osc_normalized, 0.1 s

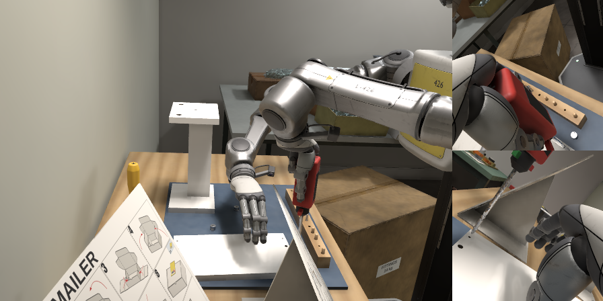R 612 192 66, 1 47 -88, -1 88 47, 99, tips 9 -7 132, 25 109 135, 7 108 136, -11 109 131. L 525 250 212, -7 4 -100, 50 87 0, 35, tips 14 -24 133, 25 -76 135, 8 -76 135, -11 -47 60. Base. Camera 805 1023 590, -13 -93 -35, -99 12 6

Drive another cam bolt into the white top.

[0.000, 0.000, 0.000, 0.000, 0.000, 0.000, -1.00, 0.000, 0.000, 0.000, 0.000, 0.000, 0.000, 0.000, 0.000, 0.000, 0.000, 0.000, 0.000, 0.000, -0.002, -0.012, 0.000, 0.000, 0.000, 0.60, 0.000, 0.000, 0.000, 0.000, 0.000, 0.000, 0.000, 0.000, 0.000, 0.000, 0.000, 0.000, 0.000, 0.000, 0.000]
